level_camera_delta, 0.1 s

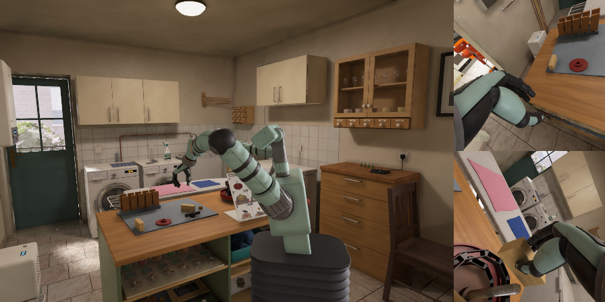R 24 361 1990, 3 95 31, -69 -21 69, 22, tips 13 22 104, 18 56 105, 3 57 105. L -206 305 1228, 13 96 25, 99 -12 -9, 30, tips 12 -18 104, 18 -60 105, 3 -61 105. Base. Camera 1474, 0 12 99, 100 1 0

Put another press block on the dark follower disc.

R515531518501504499485t500515496i500490497m500495499 L500500500500500500501t500499500i500500500 B500500500
